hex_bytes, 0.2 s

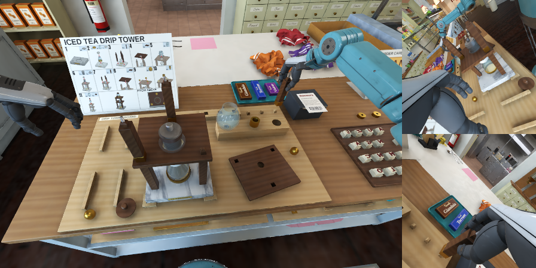R 316 400 558, 0 100 0, -18 0 98, 16, tips 15 31 124, 24 61 126, 6 62 125. L -340 315 278, 0 100 0, -93 0 -36, 66, tips 15 -6 124, 24 -87 125, 6 -87 125. Base. Camera 1318, 0 78 63, 100 0 0

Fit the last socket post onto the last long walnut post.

9217376D38057FC6D4FB88008008008008008008008008008008008008008008004F4800800800800800800800800800800800800
